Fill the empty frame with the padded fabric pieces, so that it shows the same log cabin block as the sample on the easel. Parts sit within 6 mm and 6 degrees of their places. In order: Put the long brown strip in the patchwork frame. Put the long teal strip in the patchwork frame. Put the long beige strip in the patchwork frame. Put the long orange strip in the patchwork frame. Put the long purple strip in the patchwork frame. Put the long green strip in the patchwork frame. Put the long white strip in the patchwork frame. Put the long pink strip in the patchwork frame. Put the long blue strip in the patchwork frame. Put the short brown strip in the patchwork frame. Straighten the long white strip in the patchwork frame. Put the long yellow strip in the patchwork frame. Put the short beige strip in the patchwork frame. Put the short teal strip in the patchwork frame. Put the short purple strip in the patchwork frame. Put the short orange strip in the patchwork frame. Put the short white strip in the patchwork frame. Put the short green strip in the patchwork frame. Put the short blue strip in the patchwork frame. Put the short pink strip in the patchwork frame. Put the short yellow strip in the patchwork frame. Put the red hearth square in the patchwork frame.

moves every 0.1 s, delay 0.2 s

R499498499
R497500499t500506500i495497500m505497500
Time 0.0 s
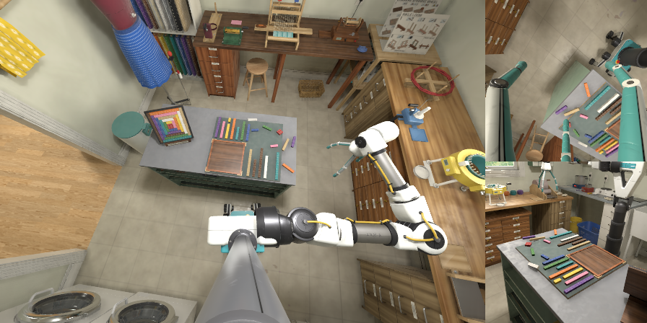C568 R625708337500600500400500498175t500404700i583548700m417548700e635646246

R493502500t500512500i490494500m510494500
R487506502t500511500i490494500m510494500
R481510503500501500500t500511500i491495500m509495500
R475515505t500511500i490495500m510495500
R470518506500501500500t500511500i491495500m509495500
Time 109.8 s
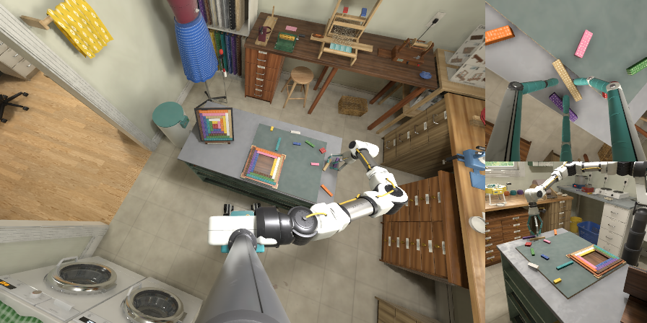C568 R651777357479598507518496598038t500475700i522513699m478513699e631661278

R495513501
R495515501500500500500
R495514499
R495511499t500503500i498499500m502498500
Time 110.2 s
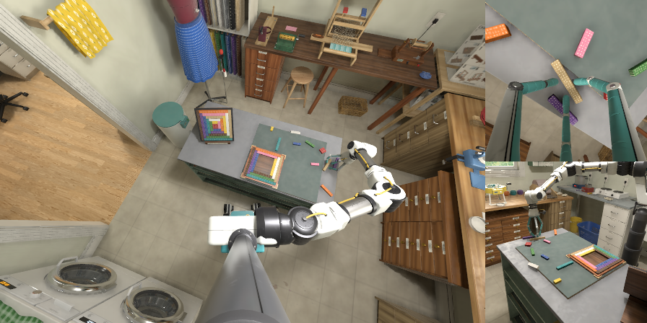C568 R651781357479598507518497598038t500475700i522513699m478513699e630661280

R496506499t500505500i496498500m504497500
Rt500505500i496498500m504498500
Rt500505500i496498500m504498500
Rt500504500i496498500m504498500
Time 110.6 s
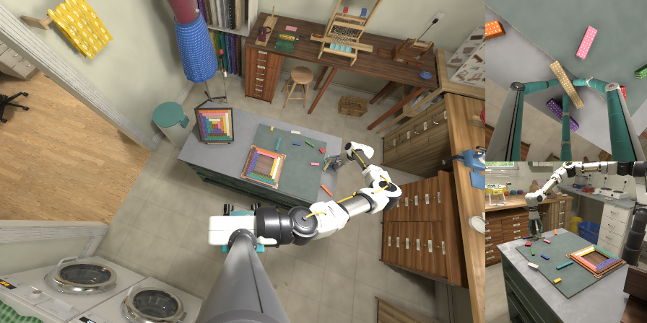C568 R650784358479598507517497598031t500479700i519511699m481510699e629663282

Rt500502499i498499499m502499499
Rt500505498i493496498m507497498
Rt500507498i491495497m508496497
R499497499i491494497
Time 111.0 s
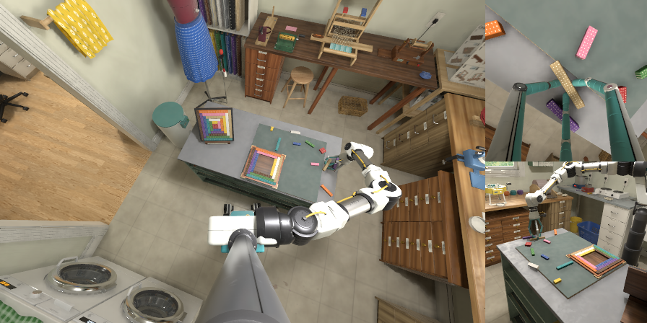C568 R650785358479598507517497598026t500481700i518511700m484509700e629663282

R499488499i490493497
R497479499m506499499
R491470499499497499500i491493497m506500499
R482468501499492498500
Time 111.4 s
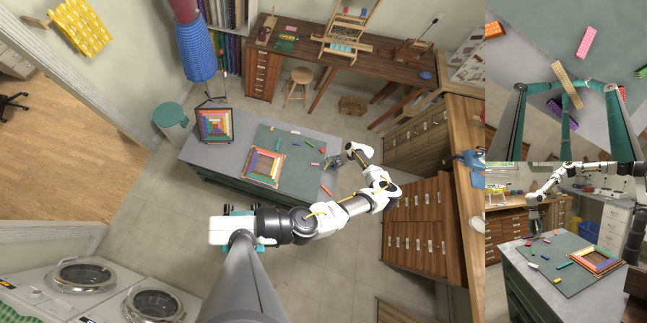C568 R650783358479598507517497598022t500484699i517511699m486506698e629663281

R465470504498484496500
R449476506498477493500
R435483508498471491500
R426488509499467489500m506501499
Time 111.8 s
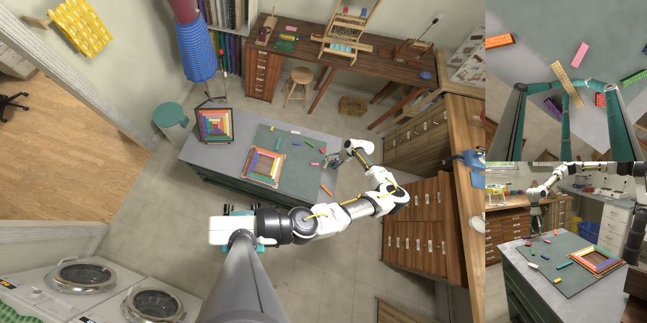C568 R643774359481598504507498600022t500484699i518510699m486507699e631659277

R421493510500464488500
R418496510501463488500e494502520
R418498509502463489500t500505499i491495497m506497498
R418498508503463489500
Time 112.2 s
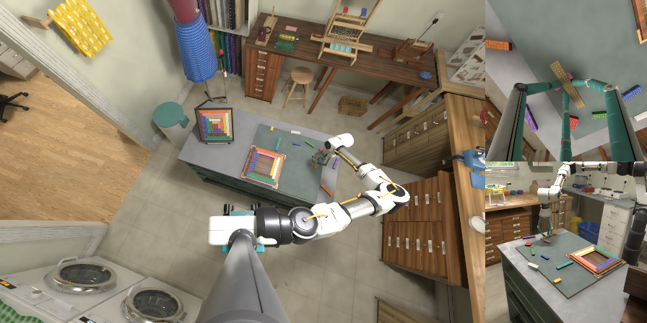C568 R621771361494600498470500595022t500484699i518510699m487507699e631659278

R418498507504463490500
R418498506505463490500
R419499506507463491500
R419499506508463491500e482512534
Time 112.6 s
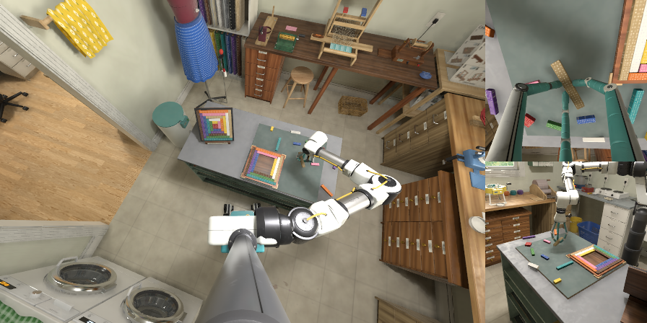C568 R596771364507600501433504575021t500485699i517511699m486506699e628660287

R420499506509463492500i491493497m507499498e481512533
R420499506510463493500e479511534
R421500505511463494500e478515531
R422501505511463496500e477516529
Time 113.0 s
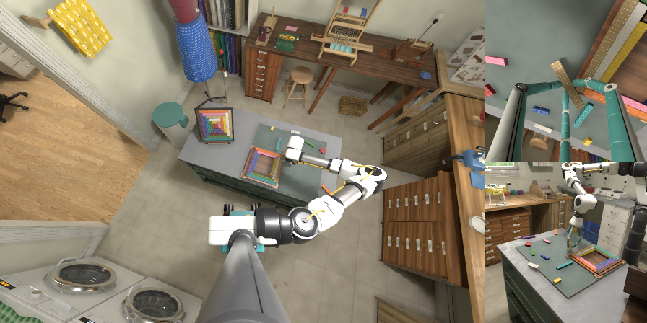C568 R571771368514598514409507541021t500485699i517511699m487506699e623665298

R428503504510466497500
R436505504509469498500
R451507503508476499500
R466508501506483500500
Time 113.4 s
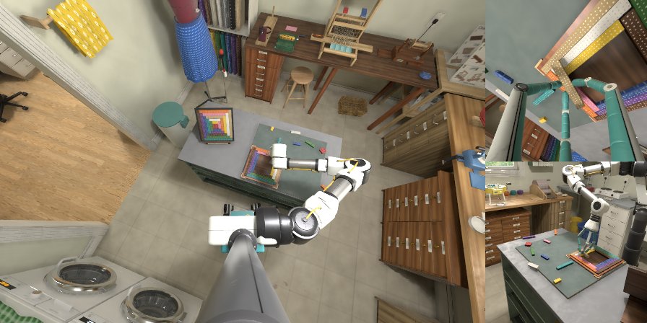C568 R549771370511595529401510507021t500485699i518511699m487506699e615670309

R481506500
hold
Rt500505498i491493497m506500498
hold
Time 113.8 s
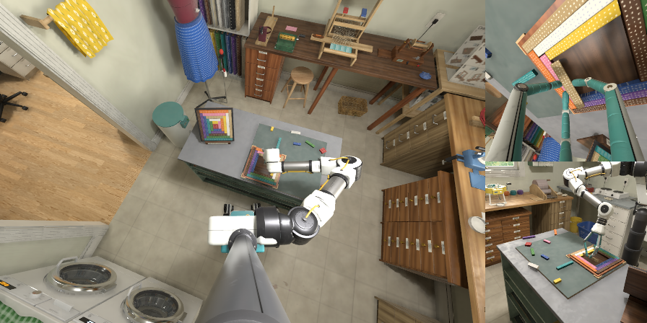C568 R536774372505593537402511486021t500485699i518511699m487506699e611674313

hold
Rt500504499i490494497m505497498
hold
R499499499500500499500
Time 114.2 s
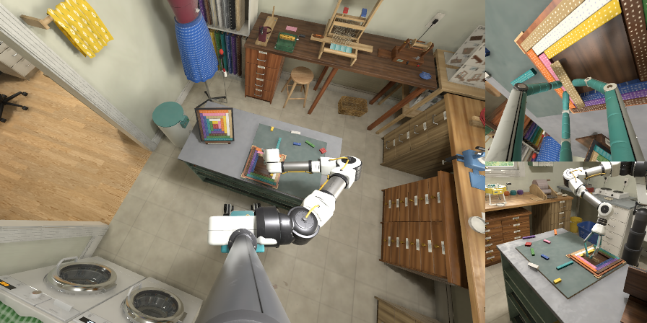C568 R535774372504592538402511485021t500485699i518511700m487507698e611675313

R500500499i491494497m506499498
hold
hold
R500499499
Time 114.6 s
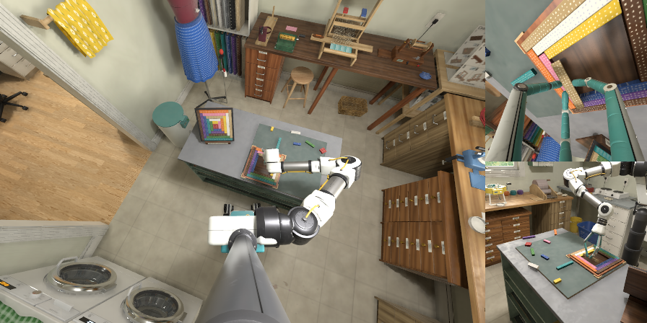C568 R535774372505592538402511485021t500485699i517511700m487506698e610675313

Ri492493497m506500499
hold
hold
R500505500500499499500
R501510501500498497500i490494497m505498498
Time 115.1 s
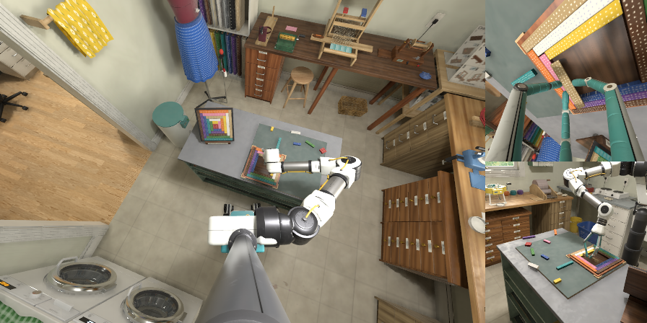C568 R535774372505592538402511485021t500485699i518510700m487506698e610675313

R503511500
R503507500500498498500
R502505500499499496500
R500505501498499494500
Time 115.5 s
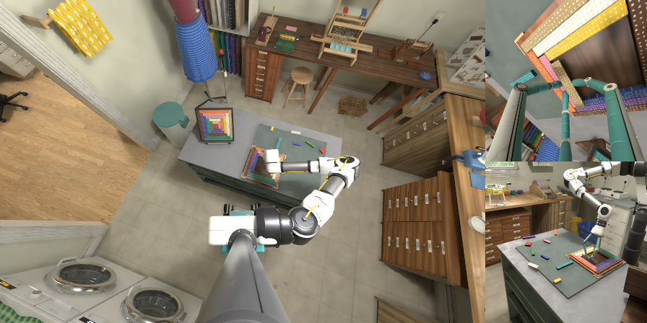C568 R536776373506592538402513484021t500485699i518511700m487506698e610676314

R498504502498500493500
R497502502498500494500t500503499i493495498m504500499
R498500501t500501500i498498500m501500500
Rt500499500i501500500m499500500
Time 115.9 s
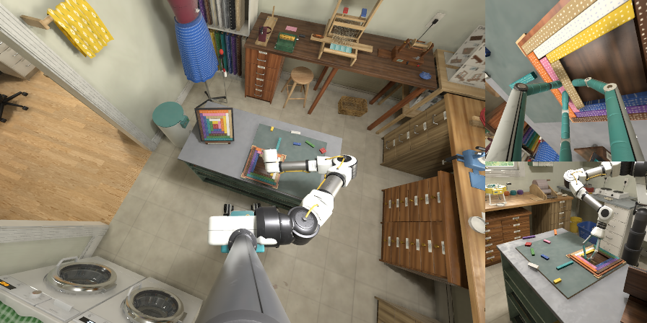C568 R537779373510593536403518482021t500485699i518511700m487505698e607677316

Rt500499500i501501500m499501500
Rt500498500i501501500m498501500
Rt500497500i502501500m498502500
Rt500493500i504502499m494504500
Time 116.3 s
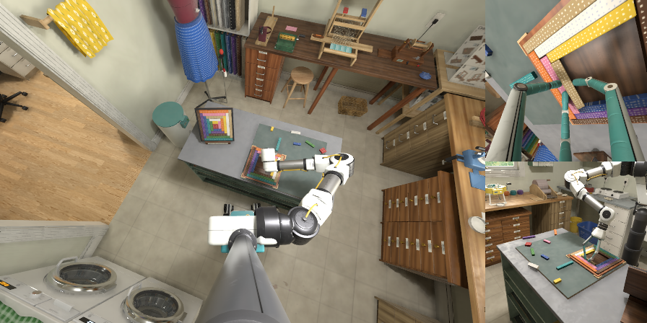C568 R537780373513593535404521482024t500483699i519512700m486506698e605677318

Rm494504500
Rt500496501i501500500m495504501
Ri499499500
Rt500499500
